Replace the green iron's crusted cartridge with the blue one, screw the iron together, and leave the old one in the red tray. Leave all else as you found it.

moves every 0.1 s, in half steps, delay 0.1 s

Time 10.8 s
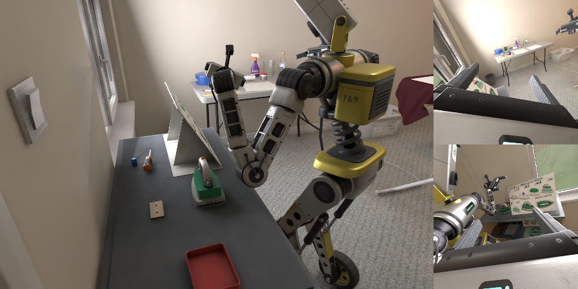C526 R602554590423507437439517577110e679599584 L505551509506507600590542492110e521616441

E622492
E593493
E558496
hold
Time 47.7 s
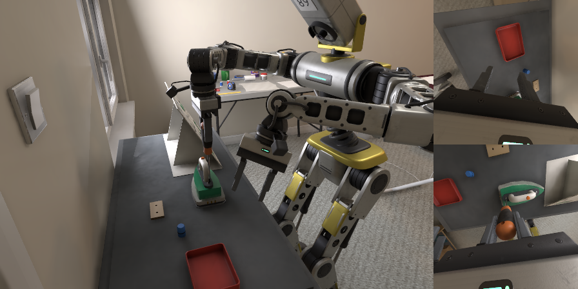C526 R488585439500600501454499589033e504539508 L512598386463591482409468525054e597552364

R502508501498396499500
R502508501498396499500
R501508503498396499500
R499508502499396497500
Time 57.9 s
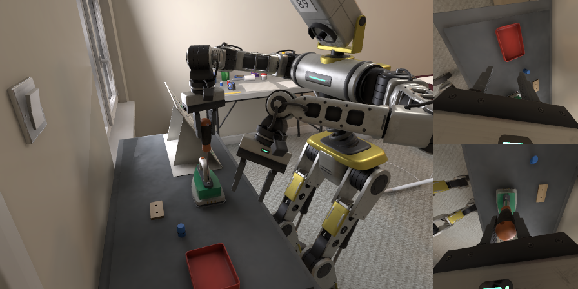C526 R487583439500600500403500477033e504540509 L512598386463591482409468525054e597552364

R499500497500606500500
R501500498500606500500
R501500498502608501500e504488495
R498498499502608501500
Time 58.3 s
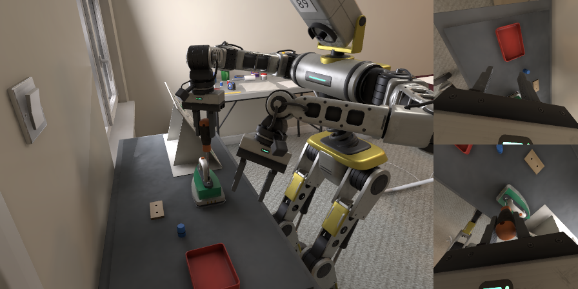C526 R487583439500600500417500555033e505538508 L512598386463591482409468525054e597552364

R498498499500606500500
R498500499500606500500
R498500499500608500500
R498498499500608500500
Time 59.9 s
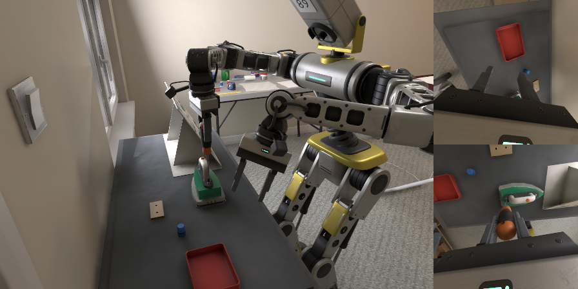C526 R487585439500600500446500584033e504539508 L512598386463591482409468525054e597552364

R501500503498392499500
R502498501500392500500
R501498503500392500500
R499500502500390500500
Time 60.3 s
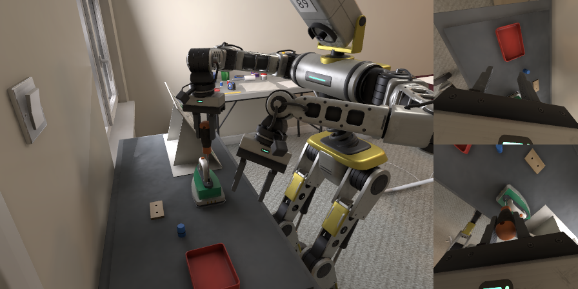C526 R487584439500600500402500518033e504540509 L512598386463591482409468525054e597552364

R499500502500390500500
R499500502500392500500
R499500502500392500500
R499500502500392500500
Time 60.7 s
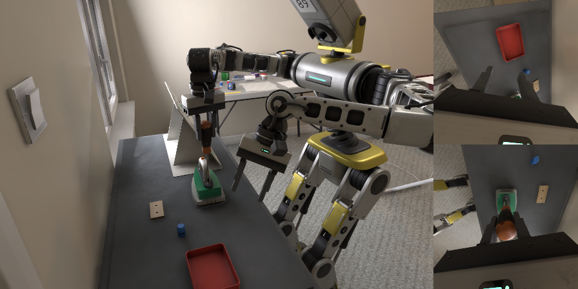C526 R487585440500600500420500439033e504541509 L512598386463591482409468525054e597552364

R497500501500390500500
R497498501500390500500
R497498501500392500500
R498500499500392500500
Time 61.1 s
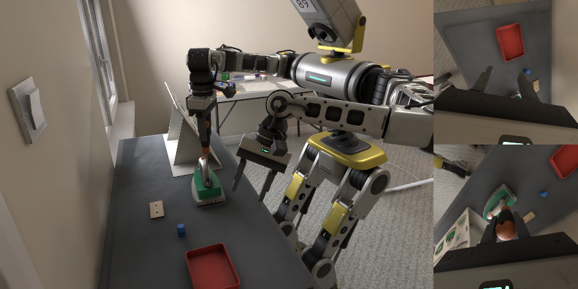C526 R487584440500600500491500400033e504542509 L512598386463591482409468525054e597552364

R498500499500390500500
R498500499500390500500
R498500499500392500500
R499500497500398500500
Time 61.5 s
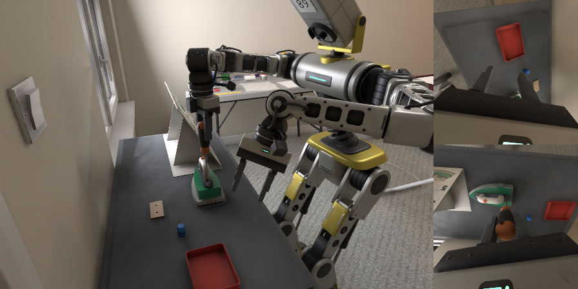C526 R486584440500600500567500426033e504543508 L512598386463591482409468525054e597552364

R501500498500436500500
hold
hold
R500498500500500500500
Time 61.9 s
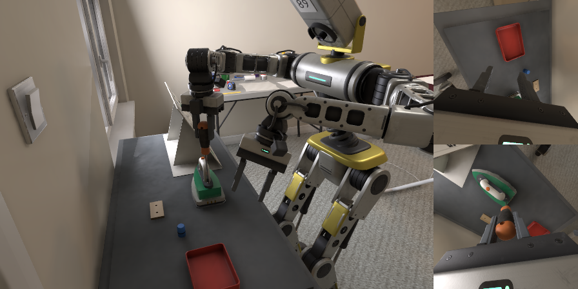C526 R486584439500600500590500457033e504543508 L512598386463591482409468525054e597552364

hold
R500498500
R500492500
R500486500500506500500
R502490501500544500500
R502496501500586500500
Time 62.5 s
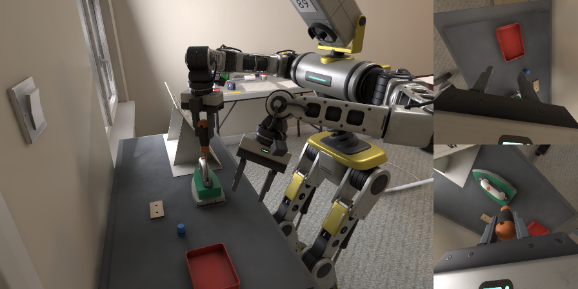C526 R486583439500600500587500451033e504542508 L512598386463591482409468525054e597552364

R499500502500604500500
R501500503500606500500
R502500501500606500500
R503498499500606500500
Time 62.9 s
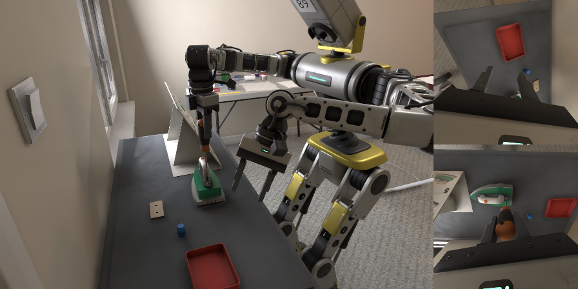C526 R487583440500600500528500404033e504541509 L512598386463591482409468525054e597552364

R503498499500608500500
R503500499500608500500
R502500501500606500500
R502500501500606500500
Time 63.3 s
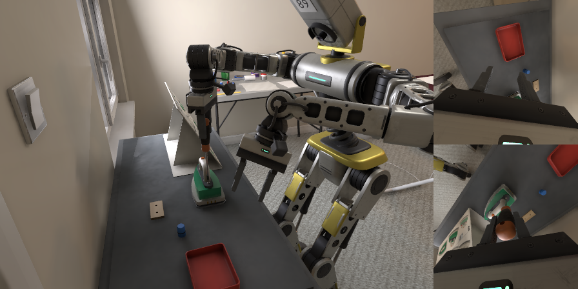C526 R487583440500600500450500414033e504541509 L512598386463591482409468525054e597552364

R501500498500608500500e502490501
R502500496500608500500
R501498498500606500500
R501498498500606500500
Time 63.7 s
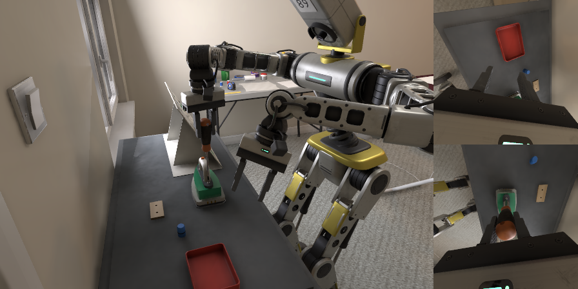C526 R487583439500600500403500477033e504539509 L512598386463591482409468525054e597552364

R501500498500608500500
R499500497502608501500
R499500497502606501500
R499500497500606500500
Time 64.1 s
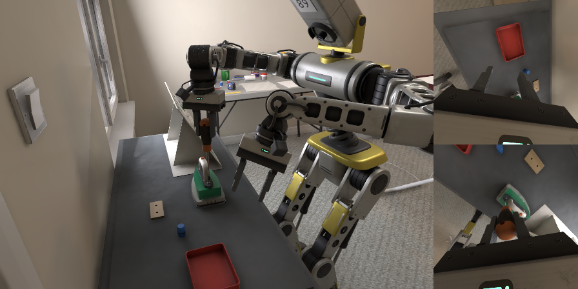C526 R487583439500600500417500555033e505538508 L512598386463591482409468525054e597552364

R498500499500608500500
R497498501500608500500
R498498499500606500500
R498498499500606500500
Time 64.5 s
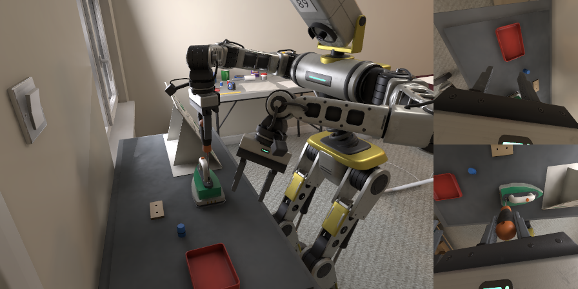C526 R487583439500600500483500599033e505537508 L512598386463591482409468525054e597552364

R497500501500608500500
R497500501500600500500
R499500502500562500500
R500500500500522500500
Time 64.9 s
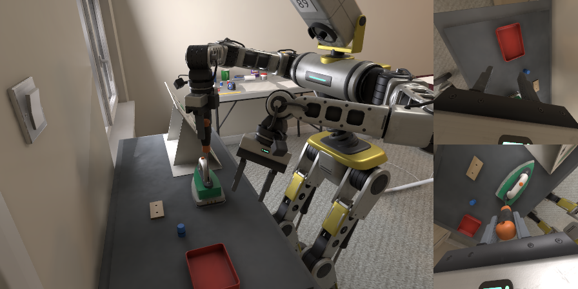C526 R486583439500600500554501584033e505536508 L512598386463591482409468525054e597552364

hold
hold
R502500501
R501502503
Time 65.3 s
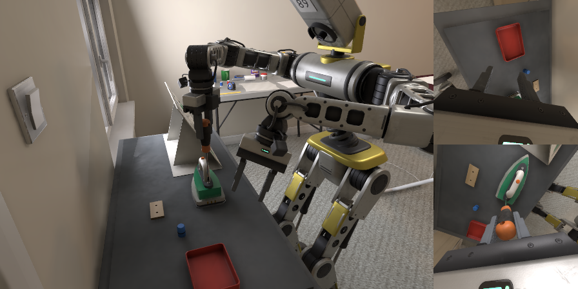C526 R487583439500600500558501582033e505536508 L512598386463591482409468525054e597552364

R501508503
R501512503501494498500
R500508500500464500500
R501502498500430500500
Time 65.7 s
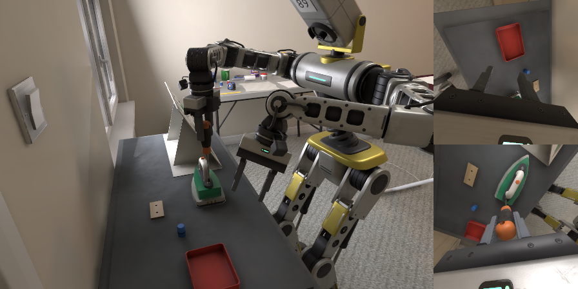C526 R487584439500600500548500588033e505537509 L512598386463591482409468525054e597552364

R501500498500408500500
R501498498500396500500
R502498501500392500500
R502500501500392500500
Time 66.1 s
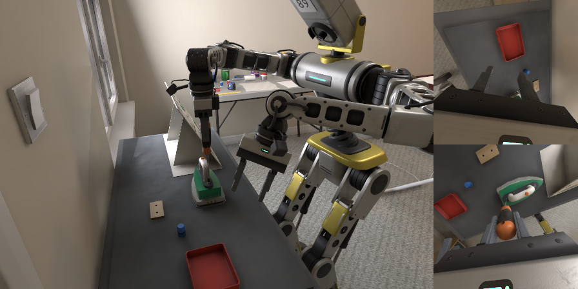C526 R487584439500600500475500597033e505538508 L512598386463591482409468525054e597552364

R500500500498392499500
R501500498498390499500
R502500501500390500500
R502498501500392500500
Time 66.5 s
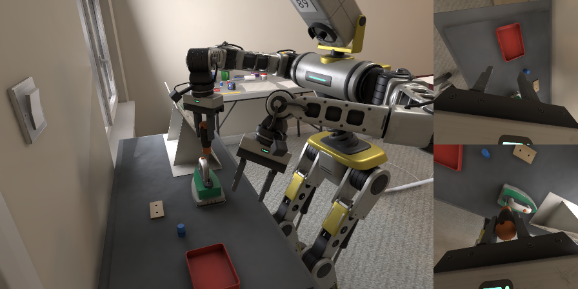C526 R487585439500600500412500547033e504540508 L512598386463591482409468525054e597552364

R502498501500392500500
R502500501500390500500
R502500501498390499500
R499500502498392499500
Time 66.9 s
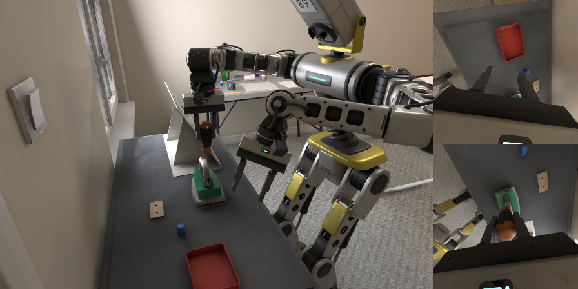C526 R488584439500600500406500466033e504541508 L512598386463591482409468525054e597552364

R499500502500392500500
R499498502500390500500
R499498502500390500500
R499500502500392500500
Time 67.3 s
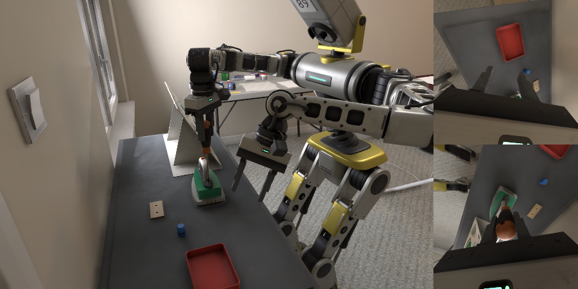C526 R487584440500600500461500408033e504541509 L512598386463591482409468525054e597552364

R499500502500392500500
R500500500500390500500
R498500499500390500500
R498500499500392500500
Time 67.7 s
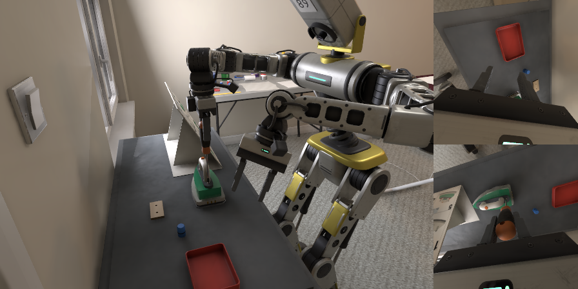C526 R487584440500600500542500409033e504542509 L512598386463591482409468525054e597552364

R500498500500392500500
R500498500500398500500
R498500499500436500500
R500500500500478500500
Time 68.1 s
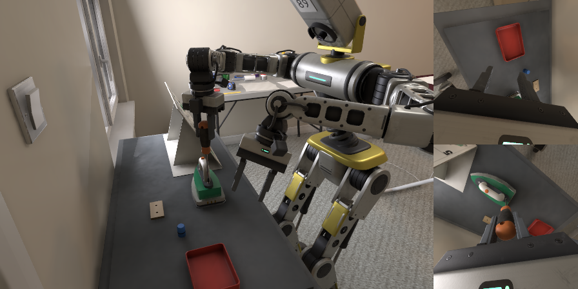C526 R487584440500600500590500456033e504543508 L512598386463591482409468525054e597552364

hold
hold
R498496499500500500500
R498492499500506500500
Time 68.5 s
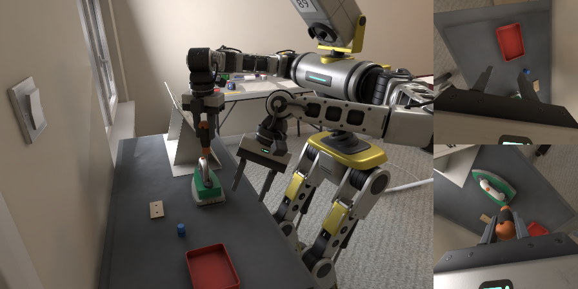C526 R487584440500600500590500457033e504543508 L512598386463591482409468525054e597552364

R502494501500544500500
R504498502500586500500
R503500499500604500500
R501500498500608500500
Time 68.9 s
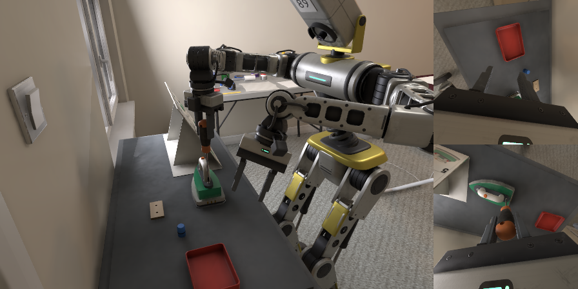C526 R487583440500600500556500417033e504542508 L512598386463591482409468525054e597552364

R501498498500608500500
R503498499500608500500
R503500499500606500500
R501500498500606500500
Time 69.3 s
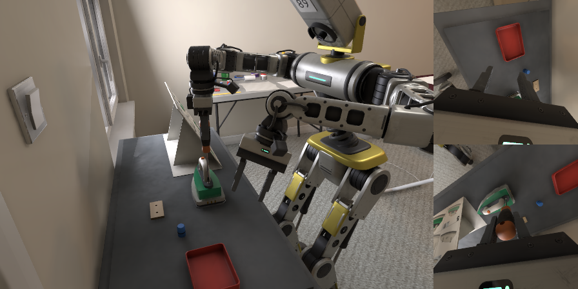C526 R488583439500600500478500403033e504541508 L512598386463591482409468525054e597552364

R499500497500608500500
R500500496500608500500e503490497
R499498497500608500500
R498498499500608500500
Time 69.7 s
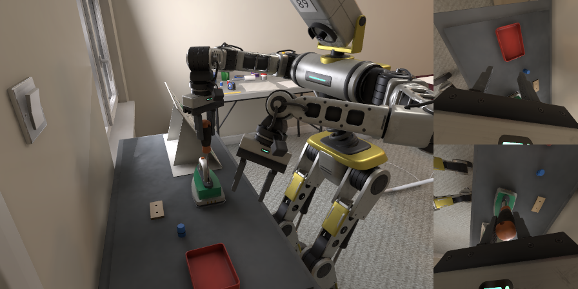C526 R487583439500600500414500450033e504540508 L512598386463591482409468525054e597552364

R498500499500608500500
R498500499500608500500
R498498499500608500500
R498498499502608501500
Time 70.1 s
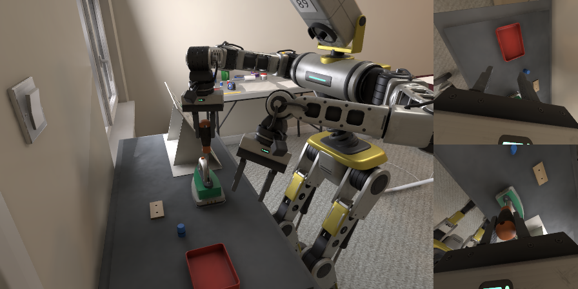C526 R487583438500600500404500529033e505539508 L512598386463591482409468525054e597552364

R497500501502608501500
R497500501500606500500
R497500501500608500500
R499500502500608500500
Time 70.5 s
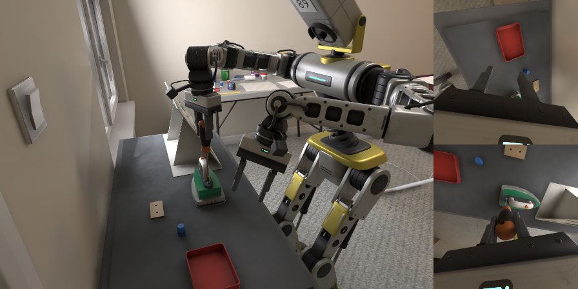C526 R486583439500600500456500590033e505538508 L512598386463591482409468525054e597552364

R499500502500608500500
R498498504500608500500
R499498502500608500500
R501500503500608500500
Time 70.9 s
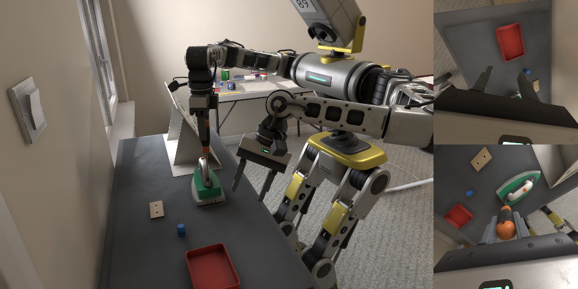C526 R486583439500600499535501593033e505537508 L512598386463591482409468525054e597552364

R501500503501606498500
R501500503501606498500
R501500503502608501500
R501498503502602501500
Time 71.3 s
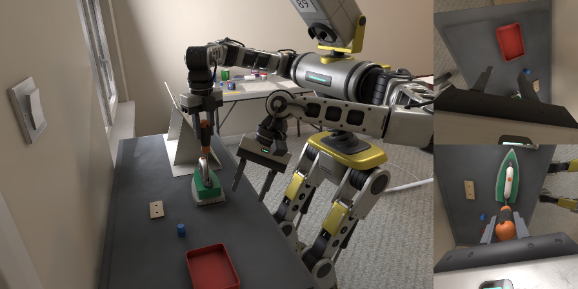C526 R486583440500600500592500538033e505535509 L512598386463591482409468525054e597552364

R502498501500562500500
R500500500498522499500
R500500500
hold
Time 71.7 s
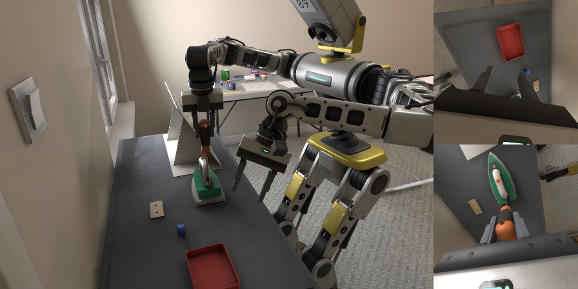C526 R487583440500600499599500511033e505535509 L512598386463591482409468525054e597552364

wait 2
R502502501
R502508501
R500512500
hold
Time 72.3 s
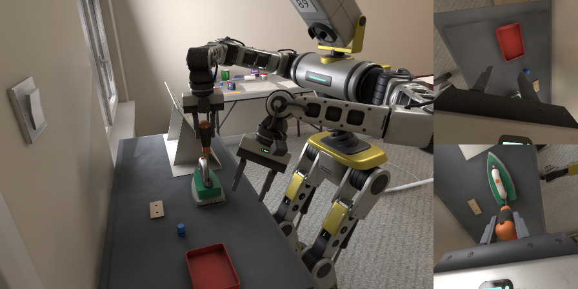C526 R487585440500600500599500511033e505535510 L512598386463591482409468525054e597552364

R500502500
hold
hold
R500504500
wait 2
R500504500501464498500
R498504499501426498500
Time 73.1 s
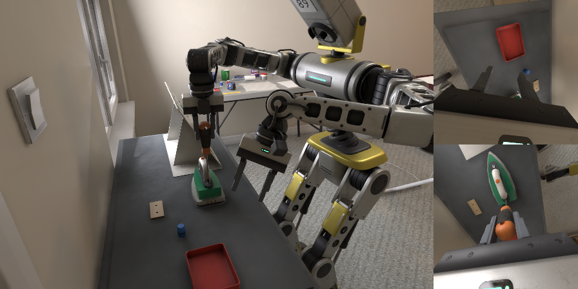C526 R487585440500600500599500514033e505535510 L512598386463591482409468525054e597552364

R499504497500404500500
R501502498500396500500
R501502498500392500500
R501502498500390500500
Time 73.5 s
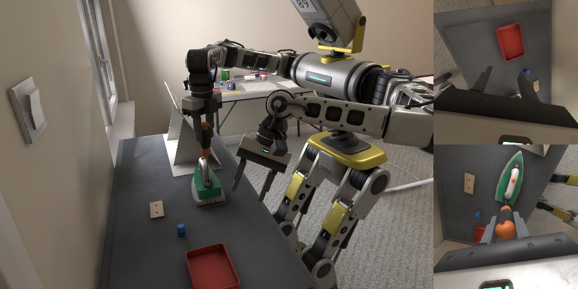C526 R486585439500600500555500583033e505537509 L512598386463591482409468525054e597552364

R501502498500390500500
R502502496500390500500
R502502496500392500500
R503502499501392498500
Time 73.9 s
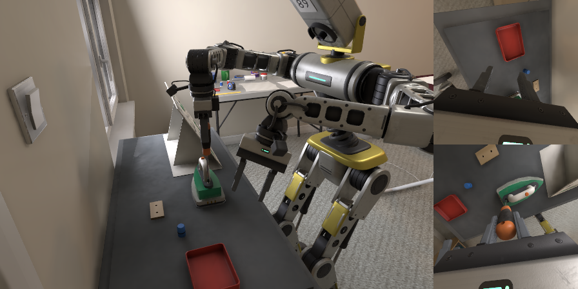C526 R487585439499600500476500597033e504539508 L512598386463591482409468525054e597552364

R503502499499390497500
R503502499499390497500
R503502499500392500500
R504502500500392500500
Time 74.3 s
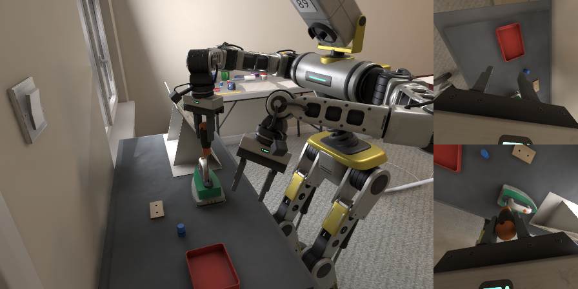C526 R487585439499600500412499548033e504540508 L512598386463591482409468525054e597552364

R504502502499390497500
R502502501499390497500
R504502502501390498500
R504502502501392498500
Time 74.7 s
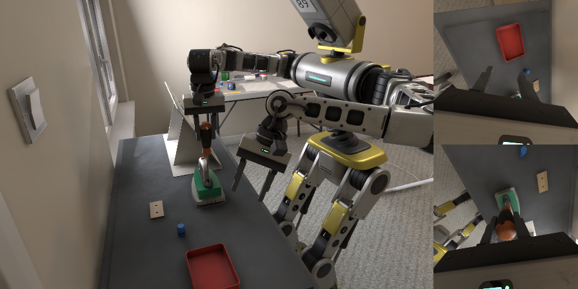C526 R487585439499600500405499467033e504541508 L512598386463591482409468525054e597552364

R501502503501392498500
R501502503501390498500
R501502503501390498500
R501502503501392498500
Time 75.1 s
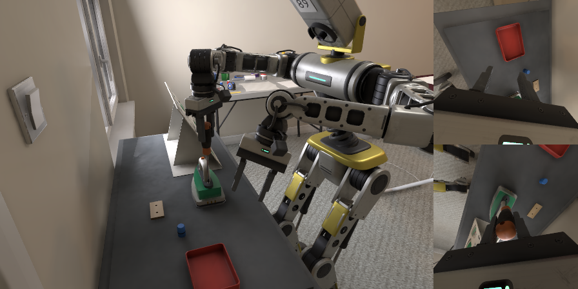C526 R488585439499600500460500408033e504542509 L512598386463591482409468525054e597552364

R500502504501392498500
R498502504501390498500
R498502504501390498500
R499502502501392498500
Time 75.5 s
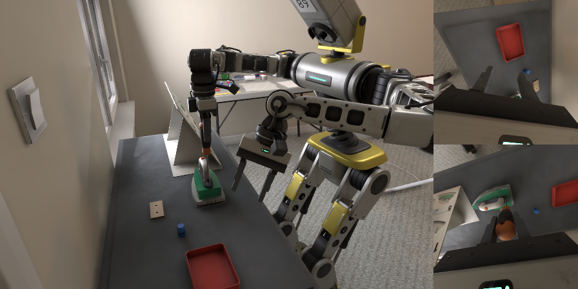C526 R487585440499600499541500409033e503543509 L512598386463591482409468525054e597552364

R499502502501392498500
R497502501501398498500
R500502500501436498500
hold
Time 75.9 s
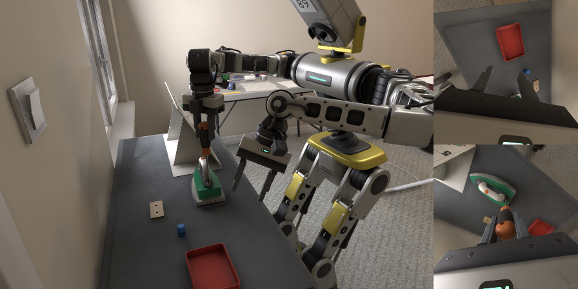C526 R487585440500600499589500455033e503543509 L512598386463591482409468525054e597552364

hold
hold
R500494500
R500488500501508498500
R502488501500546500500
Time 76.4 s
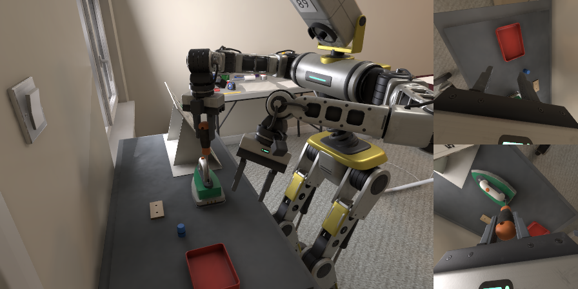C526 R487585440500600500589500455033e503543509 L512598386463591482409468525054e597552364

R502494501502586501500
R502498501502604501500
R501500498500606500500
R501500498500606500500
